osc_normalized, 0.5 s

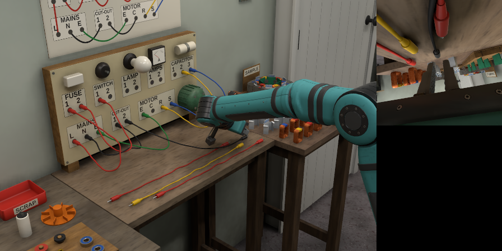R 667 -564 37, -27 -75 -60, 93 -36 3, 16. Base. Camera 294 852 723, 34 -84 -41, -93 -37 -3

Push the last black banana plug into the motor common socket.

[0.006, 0.000, -0.090, 0.014, 0.033, -0.059, 0.71, 0.000, 0.000, 0.000]
